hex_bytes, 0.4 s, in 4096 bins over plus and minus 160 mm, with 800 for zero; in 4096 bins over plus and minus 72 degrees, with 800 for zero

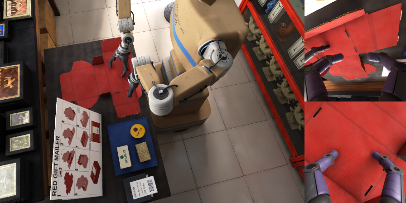R -166 1172 701, -31 88 -36, -77 -1 63, 76, tips 0 -47 146, 0 46 146. L -84 1093 548, -30 95 10, -7 8 -99, 46, tips 0 31 130, 0 -31 131. Base. Camera 1191, 4 92 39, 100 -4 0

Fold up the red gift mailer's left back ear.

8008008008008008005FF80080080080080D7FE83380C7DF80080580AA32800800800800800800800800800
